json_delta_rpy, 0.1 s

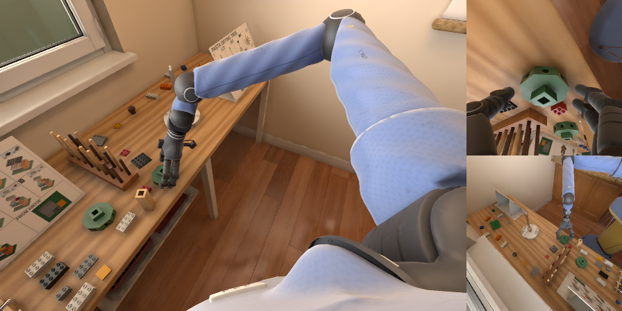R 667 19 42, 3 43 -90, -100 8 1, 112, tips 0 -68 177, 15 67 178, -15 66 178. Base. Camera 128 -36 687, 59 -26 -76, -40 -91 0

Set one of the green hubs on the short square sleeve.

{"arm": {"position": {"x": 0.1, "y": 1.3, "z": -3.1}}}
